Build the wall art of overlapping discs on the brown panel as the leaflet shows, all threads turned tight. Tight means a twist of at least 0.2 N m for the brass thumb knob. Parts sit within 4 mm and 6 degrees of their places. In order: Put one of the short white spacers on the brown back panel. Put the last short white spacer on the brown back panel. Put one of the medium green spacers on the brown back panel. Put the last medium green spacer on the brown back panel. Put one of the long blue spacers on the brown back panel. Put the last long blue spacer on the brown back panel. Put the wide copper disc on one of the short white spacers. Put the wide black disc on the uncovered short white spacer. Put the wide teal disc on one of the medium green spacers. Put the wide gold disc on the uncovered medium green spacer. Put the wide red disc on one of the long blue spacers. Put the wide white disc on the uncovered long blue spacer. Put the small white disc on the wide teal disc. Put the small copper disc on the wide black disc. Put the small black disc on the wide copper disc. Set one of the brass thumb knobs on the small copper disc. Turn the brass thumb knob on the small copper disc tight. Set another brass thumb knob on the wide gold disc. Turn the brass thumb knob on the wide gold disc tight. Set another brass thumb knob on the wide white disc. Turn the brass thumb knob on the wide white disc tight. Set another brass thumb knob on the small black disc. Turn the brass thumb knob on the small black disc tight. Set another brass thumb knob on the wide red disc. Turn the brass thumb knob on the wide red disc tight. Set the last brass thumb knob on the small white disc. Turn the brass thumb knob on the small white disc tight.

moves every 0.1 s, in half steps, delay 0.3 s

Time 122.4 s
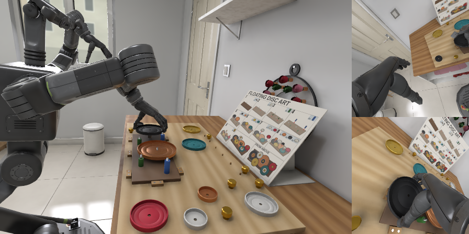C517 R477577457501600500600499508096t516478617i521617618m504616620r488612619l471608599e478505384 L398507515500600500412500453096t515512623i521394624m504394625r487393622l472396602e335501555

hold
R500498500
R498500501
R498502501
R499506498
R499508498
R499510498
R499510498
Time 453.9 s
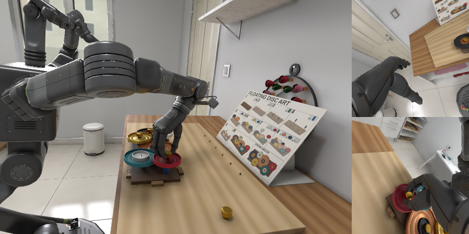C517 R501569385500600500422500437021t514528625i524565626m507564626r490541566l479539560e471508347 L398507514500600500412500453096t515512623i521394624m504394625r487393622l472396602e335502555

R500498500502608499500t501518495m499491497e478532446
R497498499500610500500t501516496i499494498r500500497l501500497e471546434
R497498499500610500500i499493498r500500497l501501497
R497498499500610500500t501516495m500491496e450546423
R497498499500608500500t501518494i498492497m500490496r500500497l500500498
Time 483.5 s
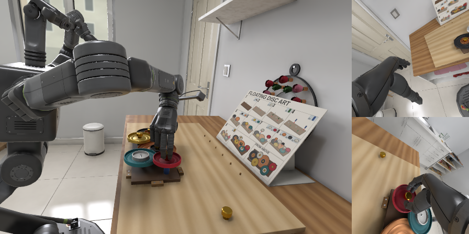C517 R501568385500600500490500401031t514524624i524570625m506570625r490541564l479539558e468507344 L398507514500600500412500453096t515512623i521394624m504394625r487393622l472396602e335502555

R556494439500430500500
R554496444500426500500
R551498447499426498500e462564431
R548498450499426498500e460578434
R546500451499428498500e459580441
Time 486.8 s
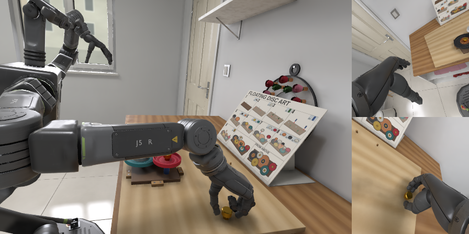C517 R540585346499600500600501508034t515523624i524571625m507571625r490540566l478539559e444534313 L398507514500600500412500453096t515512623i521394624m504394625r487393622l472396602e335502555

R498496501i500495500
Rt500504500i500495500m500495500
Rt500504500i500495500m500495500
R499498503i500495500m500495500
Rt500503500i500495500m500494500
Rt501500500i500499500m500499499
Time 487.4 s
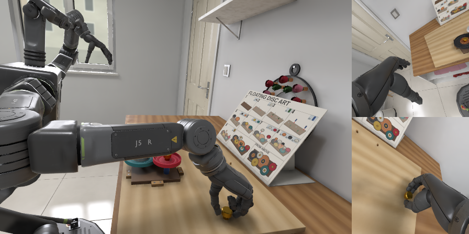C517 R540585346499600500600501508025t515527624i524566625m507566625r490540566l478539559e444534313 L398507514500600500412500453096t515512623i521394624m504394625r487393622l472396602e335502555

Rt501506498i499498499m500497498r500500499
Rt501512497i499496498m499495497r500500497l501500497
Rt501515496i499494498m499494498
Rr500500497
Rt501511497m500494498r500500497l501501498
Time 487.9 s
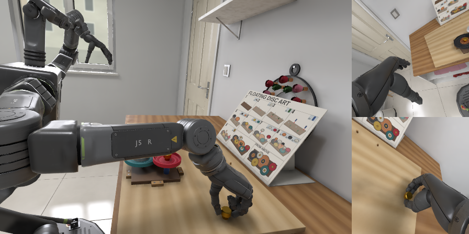C517 R540585346499600500600501508021t515528624i524563625m507563625r490540566l478539559e444534313 L398507514500600500412500453096t515512623i521394624m504394625r487393622l472396602e335502555

Rt500508498i499495499m500495498r500500497l501501498
Rr500500497l500500498
Rr500500497l500500498
Rl500500498
Rr500501497l500501498
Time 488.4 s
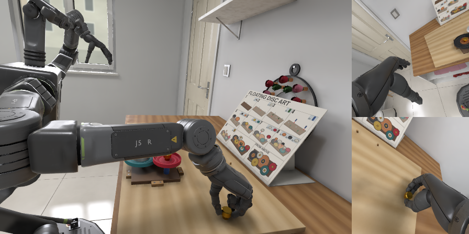C517 R540585346499600500600501508019t515529624i524563625m506563625r490540561l479540555e444534313 L398507514500600500412500453096t515512623i521394624m504394625r487393622l472396602e335502555

hold
hold
Rr499501499l500501499
hold
hold
Rm500496499r500502499
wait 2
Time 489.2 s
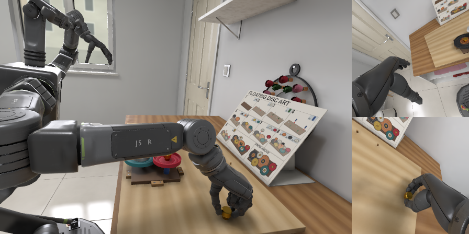C517 R540585346499600500600501508019t515529624i524563625m506563625r490541557l478542551e444534313 L398507514500600500412500453096t515512623i521394624m504394625r487393622l472396602e335502555

R499472503
R497442503
R491412510
R478402517
R461404532t500511497i499494498m500494497
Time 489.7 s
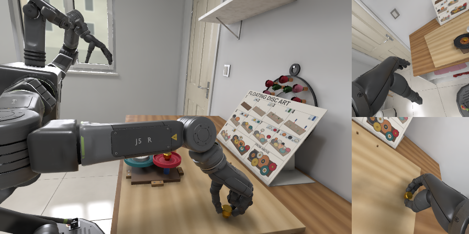C517 R540582346500600500600500508020t515529624i524563625m506563626r490543556l478542551e444534313 L398507514500600500412500453096t515512623i521394624m504394625r487393622l472396602e335502555

R444420544t501512497
R425448558t501513497i499493498
R416474567m500494498
R411492571
R409496572501496502500
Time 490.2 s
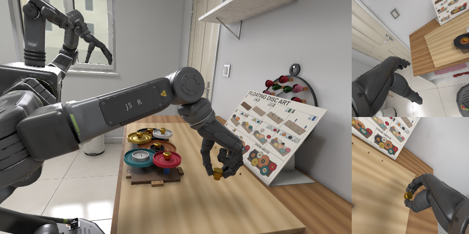C517 R531560353500600500600500508019t514529624i524563625m506563625r490543556l478542551e442534312 L398507514500600500412500453096t515512623i521394624m504394625r487393622l472396602e335502555

R414500568501486502500
R422500561501470502500
R441502548499440503500e480524492
R459500532499412503500
R473500525501396502500
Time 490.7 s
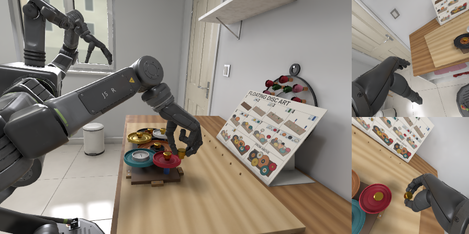C517 R509558370500600500599500514019t514529624i524563625m506563625r490543556l478542551e438537309 L398507514500600500412500453096t515512623i521394624m504394625r487393622l472396602e335502555

R476500522503392501500
R478500521503390501500
R478498521503390501500
R480498520501392502500
R479498518501392502500
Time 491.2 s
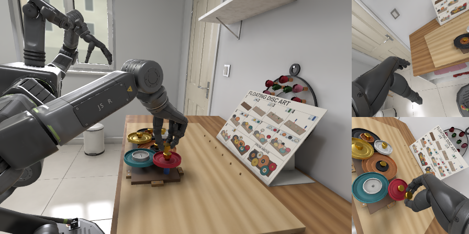C517 R499558377500600499559501581019t514529624i524563625m506563625r490543556l478542551e435540308 L398507514500600500412500453096t515512623i521394624m504394625r487393622l472396602e335502555

R479500518501392502500
R479500518500392500500e559448544
R481498518500392500500e559444551
R481498518500394500500e559446555
R481500518500394500500e555458556
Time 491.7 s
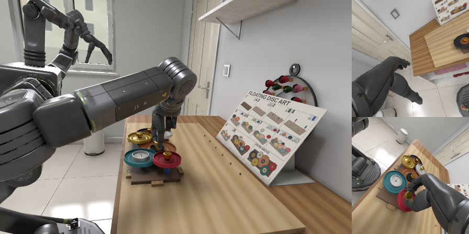C517 R493558381500600499467501594019t514529624i524563625m506563625r490543556l478542551e445531314 L398507514500600500412500453096t515512623i521394624m504394625r487393622l472396602e335502555

R479500518500392500500e552462560
R479500518500392500500e548466561
R477502517498394501500e538464556
R477502519500394500500e528444558
R477504517500394500500e514428555
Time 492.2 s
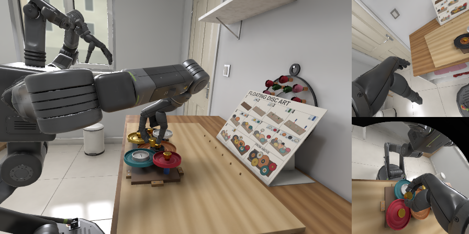C517 R488559385501600500404501528019t514529624i524563625m506563625r490543556l478542551e459519327 L398507514500600500412500453096t515512623i521394624m504394625r487393622l472396602e335502555

R477504517500392500500e509432552
R475510518498394501500e507452542
R475516518498396501500e508472533
R478524517500404500500e508490522
R485532512501436502500e509504512
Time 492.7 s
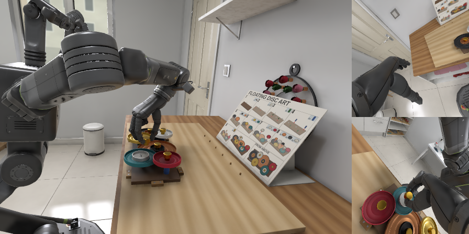C517 R483560390501600501421501438019t514529624i524563625m506563625r490543556l478542551e465505341 L398507515500600500412500453096t515512623i521394624m504394625r487393622l472396602e335502555

R491536505501472502500e509512507
R496526501500494500500e506508504
R498512501t501508498i499495499m500496499
R498502501
hold
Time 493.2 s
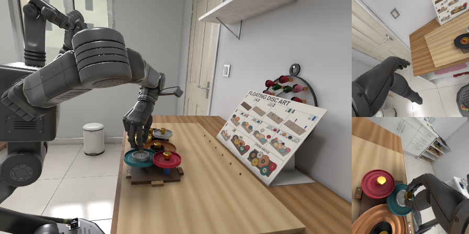C517 R479568393500600500468500405019t514529624i524563625m506563625r490543556l478542551e468503346 L398507515500600500412500453096t515512623i521394624m504394625r487393622l472396602e335502555

Rm500495498
hold
hold
hold
hold
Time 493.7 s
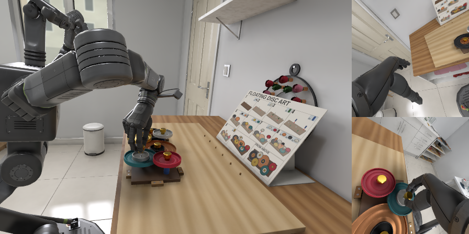C517 R479569393500600500467500405019t514529624i524563626m506564626r490543556l478542551e468503347 L398507514500600500412500453096t515512623i521394624m504394625r487393622l472396602e335502555

R501500497
hold
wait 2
R498502501
R498506501
hold
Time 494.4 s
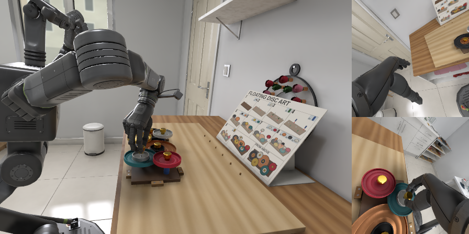C517 R479569393500600500467500405019t514529624i524563626m506563626r490543556l478542551e468503346 L398507514500600500412500453096t515512623i521394624m504394625r487393622l472396602e335502555

R500502500
hold
hold
hold
hold
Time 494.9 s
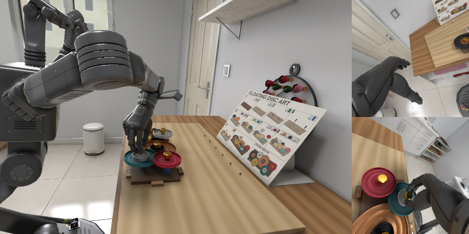C517 R479570393500600500467500405019t514529624i524563626m506563626r490543556l478542551e468504347 L398507515500600500412500453096t515512623i521394624m504394625r487393622l472396602e335502555

Rt502509498i499495498
R498502501
R498506501
R499510498
R499506498
hold
Rt501511497
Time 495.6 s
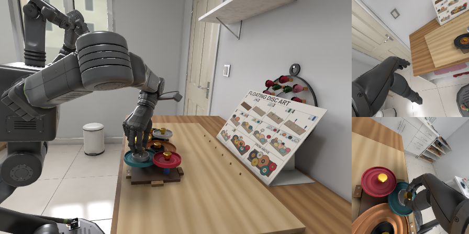C517 R479571393500600500467500405020t515529624i524563625m506563625r490543556l478542551e469504347 L398507515500600500412500453096t515512623i521394624m504394625r487393622l472396602e335502555

Rt501510497m500497499
hold
R499500498500506500500t501513496i499494498m500495498
R499500498500516500500
R500500500500534500500
R500500500500556500500t502516496i498493498m499494498e498502494
R499500498500576500500t502514496
R499500498500592500500e491510476
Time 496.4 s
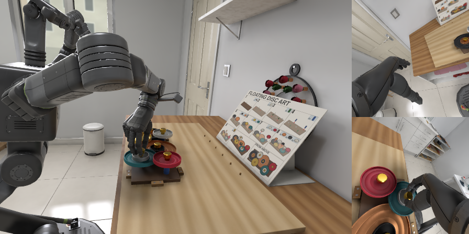C517 R479572393500600500463500407019t515529624i524563625m507563625r490543556l478542551e469505347 L398507515500600500412500453096t515512623i521394624m504394625r487393622l472396602e335502555

R499500498502602499500t502516496i499492498m500493498e487528460
R500500500502606499500t503518494i499491497m500493497e482544445
R499500498502606499500t502516495i499492497
R499500498500606500500t503518494i499491497m500492497e466556432
R500500500500606500500t503519494
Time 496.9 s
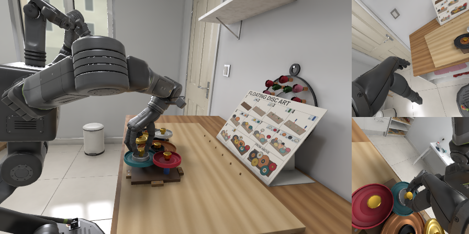C517 R479572393501600500412501452019t514529624i523563625m506563625r490543556l478542551e467508342 L398507515500600500412500453096t515512623i521394624m504394625r487393622l472396602e335502555

R501500497500606500500
R499500498502606499500
R499500498502606499500
R499500498501606497500
R500500500499606498500
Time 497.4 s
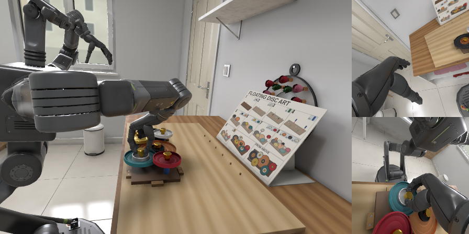C517 R479572393500600499410501543018t514530624i524563625m506563625r490543556l478542551e458521325 L398507514500600500412500453096t515512623i521394624m504394625r487393622l472396602e335502555

R500500500499606498500
R500500500499606498500
R500500500499608498500
R500500500499606498500
R500500500499606498500e468522488
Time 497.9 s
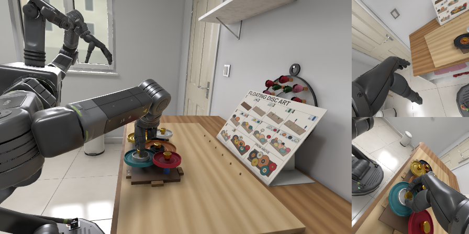C517 R479572393500600499480501598018t514530624i524563625m506563625r490543556l478542551e440536311 L397507514500600500412500453096t515512623i521394624m504394625r487393622l472396602e335502555

R500500500499604498500t504518494i498490497m499491496
R500500500499588498500
R501500502499550498500
hold
Rt503516495i498491497m500492497
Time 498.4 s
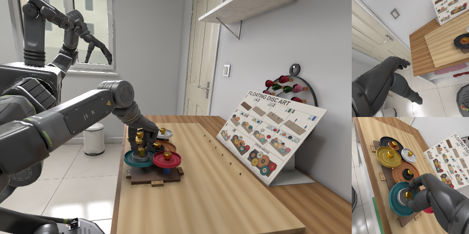C517 R478572393499600500568501574018t514530624i524563625m506564625r490543556l478542551e430543307 L397507514500600500412500453096t515512623i521394624m504394625r487393622l472396602e335502555

R502498499t503512497i498493498m500494498
hold
Rt502510497i499493498m500495498
R500500500500496500500t500505499i500497499m500498499
R500500500500488500500t499500500i501500500m500501500
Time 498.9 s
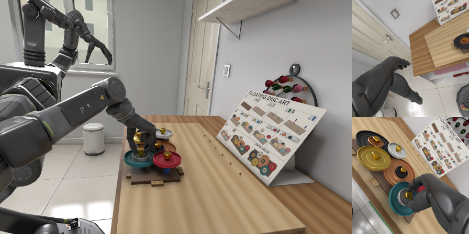C517 R478572393500600500582500557018t515530624i524563625m506563625r490543556l478542551e432541307 L398507514500600500412500453096t515512623i521394624m504394625r487393622l472396602e335502555

R500498500500468500500t499499500i500501500
R500496500500446500500t499499500i500502500m500502500e492512501
R500496500500424500500t500498500i499502500m500502500
R501496502500408500500t500497500i500502500m500503500
R503498501500398500500t500498500i500502500
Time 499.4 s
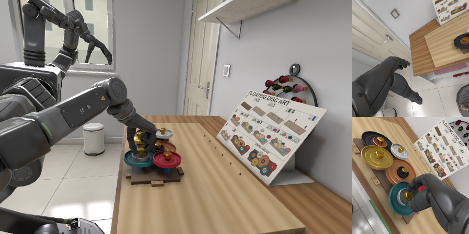C517 R478572393500600500575500566021t515528624i525565625m506565625r490543556l478542551e431542307 L397507514500600500412500453096t515512623i521394624m504394625r487393622l472396602e335502555

R503500501500392500500
R503500501500390500500t500499500m500501500r500500503l500499501
R501498502500390500500m500501500r500499504l501498505
R501498502500390500500r500498507l500499504
R501498502500392500500i499501500r500499504l500499503e577440557 Le498500501
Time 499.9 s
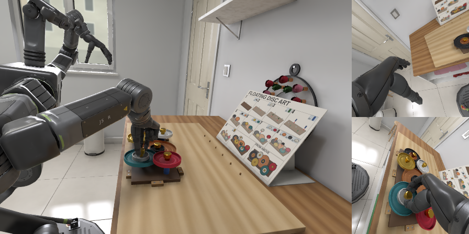C517 R479572393500600499505501600027t515526624i524568625m506568625r490543556l478542551e436539308 L397507514501600500412501453096t515512623i521394624m504394625r487393622l472396602e335502555

R501500502500392500500r500501503l500500502
R501498502500392500500r500500502
R499500503498390501500l500500502
R501498502500390500500r500500502e556464571
R501500502500390500500r500500502l500500502
